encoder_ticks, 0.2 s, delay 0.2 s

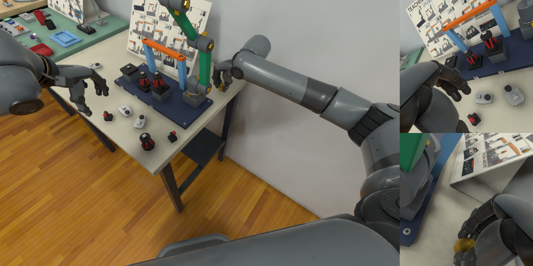R joints 44 56 -47 95 57 -55 21, 673 -214 36, 0 0 -100, 92 40 0, 16, tips 17 29 123, 25 62 124, 6 61 125, -13 41 58. L joints 88 94 -90 133 69 -47 50, 540 199 163, 0 1 -100, -94 34 0, 63, tips 17 -7 123, 27 -86 125, 6 -86 124, -13 -40 67. Torso joints 536. Base. Head -11 54. Camera 123 -14 521, 57 -12 -81, -20 -98 0
2552,2689,1518,3129,2702,1422,2282,16,17,29,123,25,62,124,6,61,125,-13,41,58,3051,3115,1022,3565,2839,1514,2614,63,17,-7,123,27,-86,125,6,-86,124,-13,-40,67,536,0,0,2048,1918,2666

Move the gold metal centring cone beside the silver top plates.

2495,2836,1592,3349,2747,1372,2353,1,18,43,119,24,54,122,6,54,122,-13,42,57,3048,3114,1021,3566,2833,1516,2617,63,17,-7,123,27,-87,125,6,-86,125,-13,-41,66,538,0,0,2048,1918,2666
